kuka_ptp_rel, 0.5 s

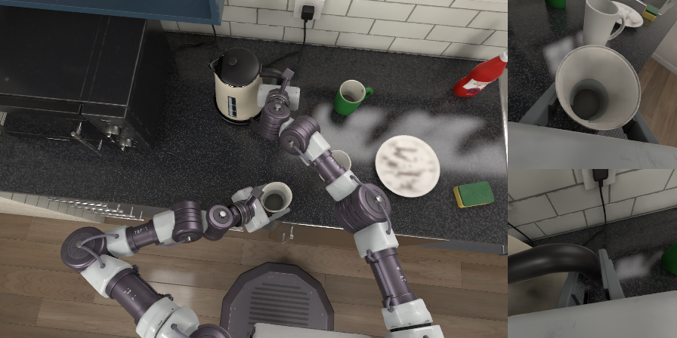R joints 77 -14 -65 42 -21 -64 -98, 797 116 133, 85 -6 -52, -3 -100 7, 23. L joints 62 63 -79 137 -29 -23 -98, 449 88 57, 45 -70 -55, -84 -55 0, 74. Torso joints 725. Camera 262 146 1045, 26 2 -97, 11 -99 0

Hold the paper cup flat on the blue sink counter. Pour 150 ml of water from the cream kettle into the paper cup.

R: PTP_REL {A1 -0.16, A2 0.03, A3 -0.15, A4 -0.23, A5 0.23, A6 0.39, A7 0.06}
R: GRIP(46.7)
L: PTP_REL {A1 -0.06, A2 -0.01, A3 -0.01, A4 -0.17, A5 0.05, A6 0.17, A7 -0.03}
L: GRIP(103.7)
